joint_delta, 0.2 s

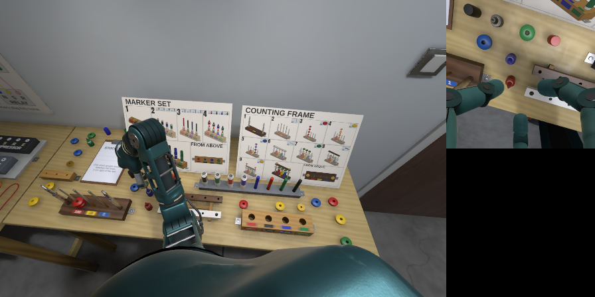R joints 11 29 119 33 -111 155, 508 -22 947, 6 4 -100, -80 -59 -7, 45, tips 0 -31 152, 27 15 152, -27 15 152. Torso joints 618. Base. Head -35 52. Camera 92 -43 1506, 50 -35 -79, -57 -82 0

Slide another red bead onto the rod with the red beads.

R578433575487497516499t500501500i499500500m501500500 B500500500 E500500
